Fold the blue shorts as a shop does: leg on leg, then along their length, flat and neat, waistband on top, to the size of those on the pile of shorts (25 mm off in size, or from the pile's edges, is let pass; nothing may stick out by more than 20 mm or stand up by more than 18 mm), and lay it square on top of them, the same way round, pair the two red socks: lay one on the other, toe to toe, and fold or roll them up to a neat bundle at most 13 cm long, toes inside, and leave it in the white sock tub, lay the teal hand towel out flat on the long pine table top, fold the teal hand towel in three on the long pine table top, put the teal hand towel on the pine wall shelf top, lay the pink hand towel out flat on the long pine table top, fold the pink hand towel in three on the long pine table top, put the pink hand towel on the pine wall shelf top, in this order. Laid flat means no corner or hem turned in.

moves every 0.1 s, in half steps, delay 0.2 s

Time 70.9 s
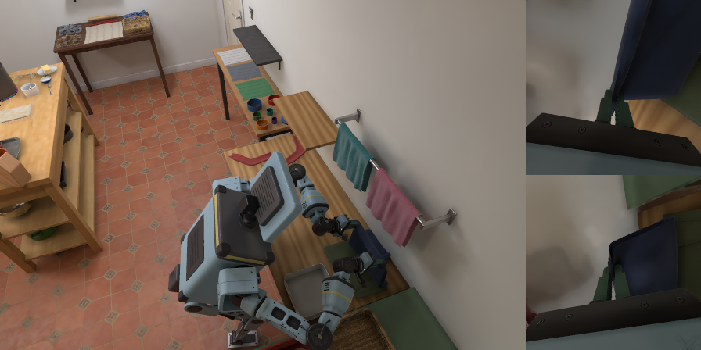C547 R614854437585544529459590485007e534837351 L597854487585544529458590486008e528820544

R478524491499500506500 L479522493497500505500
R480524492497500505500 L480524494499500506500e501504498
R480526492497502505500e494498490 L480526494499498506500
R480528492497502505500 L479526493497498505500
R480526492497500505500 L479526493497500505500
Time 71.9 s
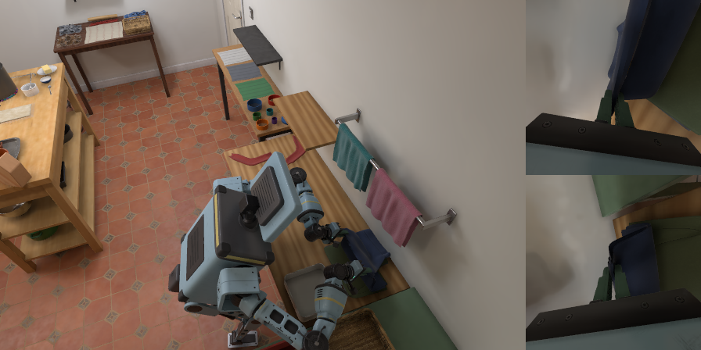C547 R603867433581552528451585483007e530840346 L586867483581552528450585483008e529826543

R478526491496500507500 L479524493498500508500
R478526491498502508500 L479526493497500505500
R477526492498502508500 L479524493497498505500
R480524492497500505500 L480524494499500506500
R483520493497500505500 L483520493499500506500e501504498
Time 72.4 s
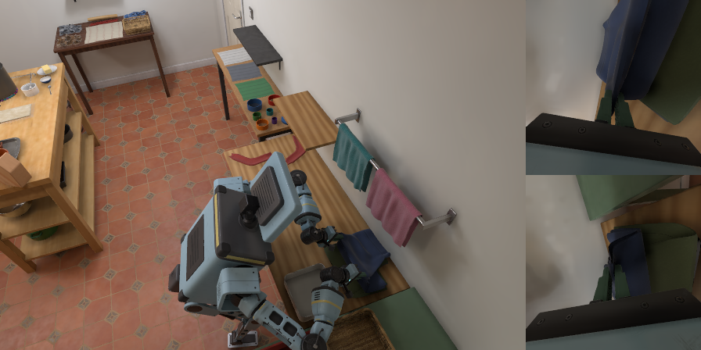C547 R597874431577558526445581481007e528842344 L580874481577558527445582481008e529830542

R487516495 L487514495
R493510496 L494506499499500502500
R496504498499500502500 L497504501499500502500
hold
hold
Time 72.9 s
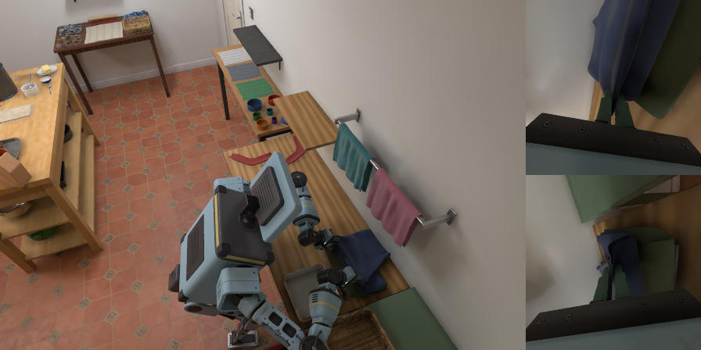C547 R594876430576560526443580480007e527843343 L577877480576560526443580480008e529831542

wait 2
R506492501501500498500 L505490503501500498500
R512484504 L512482504502500496500
R517474507502500496500 L515474506502500496500
R519468508503500495500 L519470508503500495500
R521466507504500493500 L520466508502500492500
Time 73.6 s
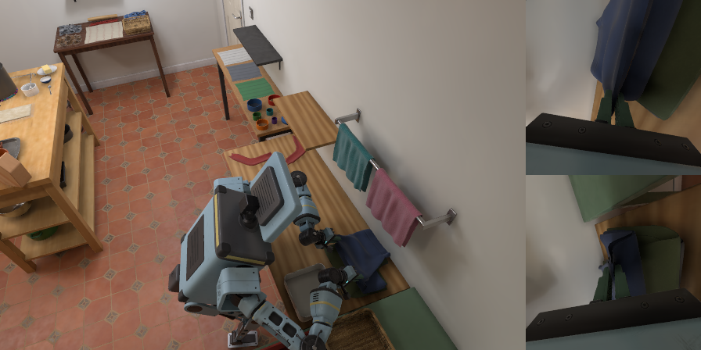C547 R597873431577558526445581481007e528842344 L580873481577558527445581481008e529830542

R523466508502500492500e510482507 L521464507502500492500
R523468508501500494500e510482507 L523466508503500495500
R523468508503500495500 L522468509503500495500
R523468508503500495500 L522468509501500494500
R523468508501500494500 L522468509501500494500
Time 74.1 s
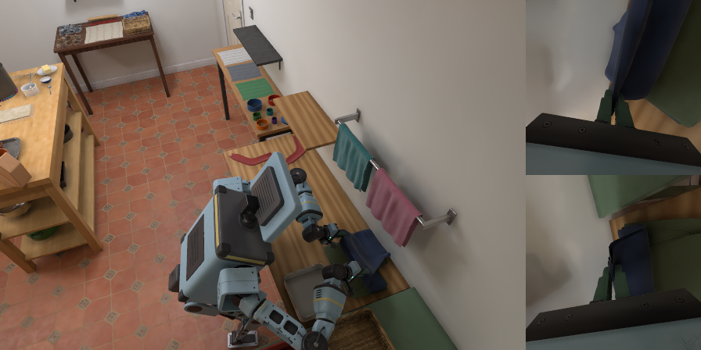C547 R604863433581552528450585483007e530838346 L586863483581552528451585483008e529825543

R523468508501500494500 L524468510503500495500
R525468509503500495500 L525468509503500495500e499478497
R525470509503500495500 L525470509503500495500
R525470509501500494500 L525470509503500495500
R525470509501500494500 L524470510501500494500
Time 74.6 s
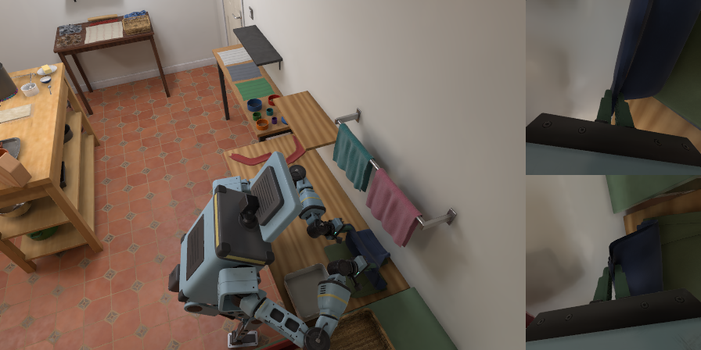C547 R610855436583548529455588484007e533836349 L593855485583548529455588485008e528820544

R525466509503500495500 L524468510501500494500
R523468508503500495500 L524468510501500494500
R523470508502500492500 L524468510504500493500
R523468508502500492500 L522468509504500493500
R522464505503502495500 L521466507501500494500
